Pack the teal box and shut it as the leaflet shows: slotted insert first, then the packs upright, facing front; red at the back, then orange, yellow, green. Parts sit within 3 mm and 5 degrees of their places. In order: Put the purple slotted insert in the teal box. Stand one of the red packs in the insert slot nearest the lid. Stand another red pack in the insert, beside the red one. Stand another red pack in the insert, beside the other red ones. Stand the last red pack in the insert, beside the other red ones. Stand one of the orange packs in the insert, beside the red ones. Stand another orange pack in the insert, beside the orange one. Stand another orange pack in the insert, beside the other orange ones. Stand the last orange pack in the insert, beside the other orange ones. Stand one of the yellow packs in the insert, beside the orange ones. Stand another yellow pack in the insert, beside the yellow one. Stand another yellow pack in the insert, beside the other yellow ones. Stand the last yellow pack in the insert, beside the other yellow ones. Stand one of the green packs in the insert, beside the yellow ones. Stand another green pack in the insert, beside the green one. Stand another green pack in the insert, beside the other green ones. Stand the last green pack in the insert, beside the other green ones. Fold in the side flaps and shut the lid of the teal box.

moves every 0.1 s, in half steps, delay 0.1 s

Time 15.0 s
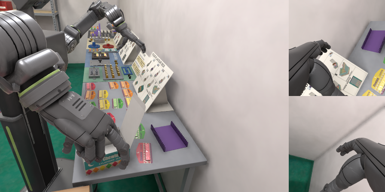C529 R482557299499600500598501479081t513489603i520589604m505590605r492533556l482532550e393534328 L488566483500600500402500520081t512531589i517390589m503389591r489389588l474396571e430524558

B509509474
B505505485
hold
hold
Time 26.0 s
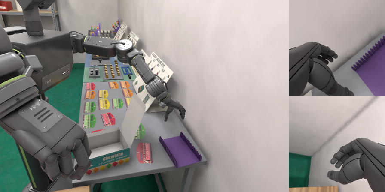C529 R475557293499600500596501473013t513526605i520552605m505552605r492533556l482532550e388534330 L546625428507600502403507476076t513505604i518417605m503416605r489416602l476416588e479562483

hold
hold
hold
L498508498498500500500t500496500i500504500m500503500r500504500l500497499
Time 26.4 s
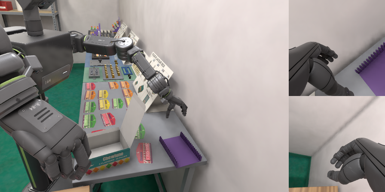C529 R475557293500600500596501473013t513526605i520552605m505552605r492533556l482532550e387534330 L547623428507600502403507476076t513505604i518417605m503416605r489416602l476416588e479561483

L497518494494504499500t500494500i500506500m500505500r500506500l500501501
L496534485484508498500m500505500
L494548479476514499500t500494500i500503500m500502500l500506503
L495560475470518499500t500499500i500501500m500502500
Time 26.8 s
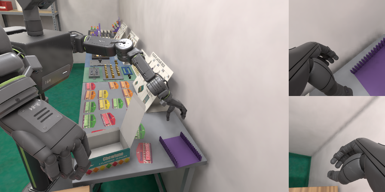C529 R475557293500600500596500473013t513526605i520552605m505552605r492533556l482532550e387534330 L546628425507600496402506479065t513499604i518422605m503421605r490421602l476417588e479563483

L495568473468520498500t500501500
L495574475474514499500i500499500
L495580477484510500500
L496576483492504499500e482552466
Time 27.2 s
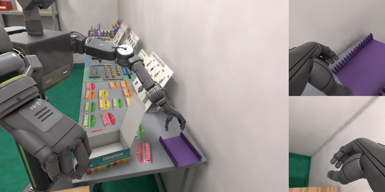C529 R475557294500600500596501473013t513526605i520552605m505552605r492533556l482532550e387534330 L546642419506597478401503489064t513499604i518422605m503422605r489421602l476421590e478574485

L497570490
L496552496
L498538500
L498522502
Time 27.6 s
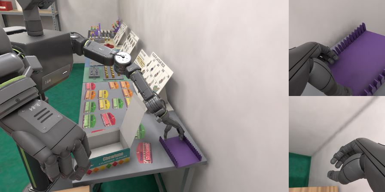C529 R475558293500600500596501473013t513526605i520552605m505552605r492533556l482532550e387534330 L546652417506597477401503489064t513499604i518422605m503422605r489421602l476421590e476580481

L498514504
L496508504
L498504504
hold
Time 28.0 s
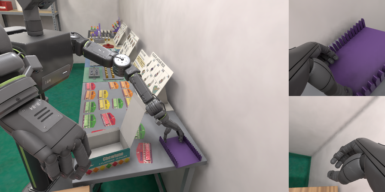C529 R475557293500600500596500473013t513526605i520552605m505552605r492533556l482532550e387534330 L546655417506597477401504489064t513499604i518422605m503422605r489421602l476421590e475583479

hold
hold
L495500509
L490500517500502500500
L484500532
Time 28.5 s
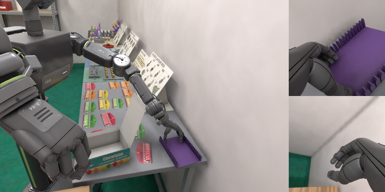C529 R475557293500600500596501473013t513526605i520552605m505552605r492533556l482532550e388534330 L546655418506597477401504489064t513499604i518422605m504423605r489421602l476421590e475583479

L481500544500504500500
L478500556500506502500
L475500562500506502500t498500501m499500501e516478568
L473500563500506502500t499500500
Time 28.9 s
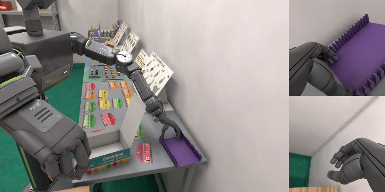C529 R475557293500600500596501473013t513526605i520552605m505552605r492533556l482532550e388534330 L543655425506597477400504492064t513499604i518422605m504422605r489421602l476421590e479579492

L471500561500508502500
L471500563500508502500
L473500563500508500500m501500499
L475500562
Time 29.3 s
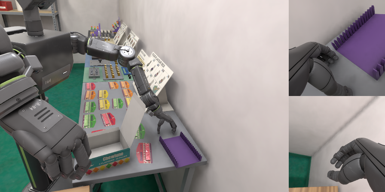C529 R475557293500600500596501473013t513526605i520552605m505552605r492533556l482532550e388534330 L538655435505597476400504496064t512499604i518422605m503422606r489421602l476421590e480577502

L478500554500504502500
L481498542500504502500e498488536
L487498529
L492492517
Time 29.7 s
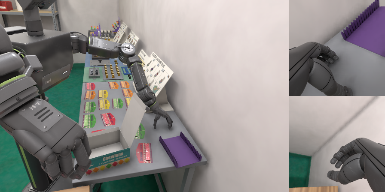C529 R475557294500600500596501473013t513526605i520552605m505552605r492533556l482532550e388534330 L534655445504597476400504499064t512499604i518422605m504422605r489421602l476421590e479574514

L495486507t500502500i500498500m500498500r500498500l500498499
L498484496502498500500t500504500i500496500m500496500r500496500l500497498
L504486484506494499500i500496500
L508488469516488500500
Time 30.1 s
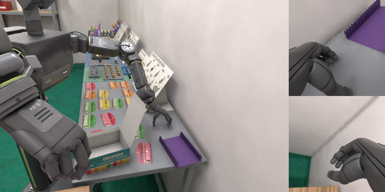C529 R475557293499600500596501473013t513526605i520552605m505552605r492533556l482532550e388534330 L534653446504597477400503499068t512501604i518420605m504420605r489420602l477420590e479573515

L513490455524484499500
L514492445528480497500
L512494443528480497500
L507496453522484499500
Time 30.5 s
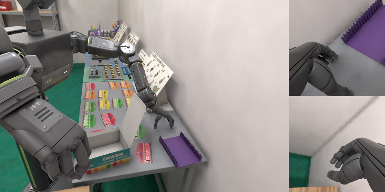C529 R475557293500600500596501473013t513526605i520552605m505552605r492533556l482532550e388534330 L536652439506599489401505491073t512503604i518418605m504418605r489418602l477420590e480573502

L506496466516488498500
L502498482
hold
hold
